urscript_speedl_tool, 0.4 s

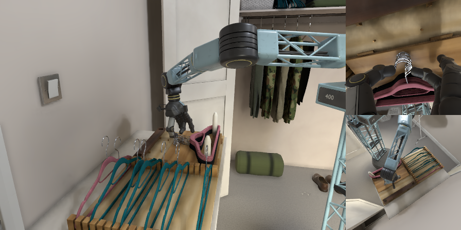R 23 461 1148, 11 99 -7, 50 1 87, 35, tips 0 -30 158, 30 94 177, 0 28 160, -30 95 176. Base. Camera 541, 0 30 96, 100 1 0

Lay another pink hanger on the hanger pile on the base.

speedl(in_tool([-0.001, -0.001, 0.001, 0.00, 0.00, 0.00]), a=5)
rq_move(195)
set_thumb([0.000, -0.018, 0.006])
set_index([0.000, 0.000, 0.000])
set_middle([0.000, 0.026, 0.009])
set_ring([0.000, 0.000, 0.000])
set_base([0.000, 0.000, 0.000])
